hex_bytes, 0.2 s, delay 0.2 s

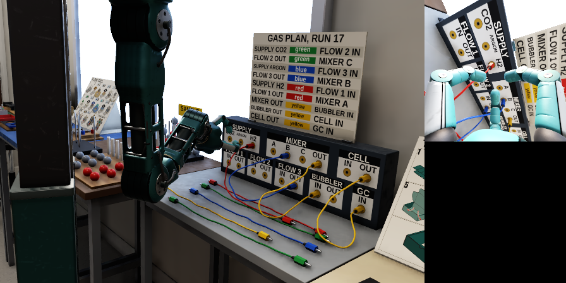R 73 287 1308, 68 17 71, 62 -66 -43, 37, tips 0 -27 136, 23 13 136, -23 13 136. Base. Camera 456, 1 22 98, 100 -3 0

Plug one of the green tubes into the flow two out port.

7196836ECADC82F7A2BFD800800800800800800800800800800800800
